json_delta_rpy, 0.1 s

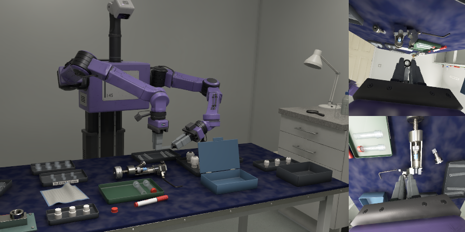R 518 0 138, 0 0 -100, -100 0 0, 11. L 518 98 136, 0 -89 -46, 100 0 0, 18. Base. Camera 1860 -752 581, -83 52 -20, 52 85 4

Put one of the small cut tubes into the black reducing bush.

{"right": {"position": {"x": 0.0, "y": 6.8, "z": 0.5}, "grip": 0.00}, "left": {"grip": 0.07}}
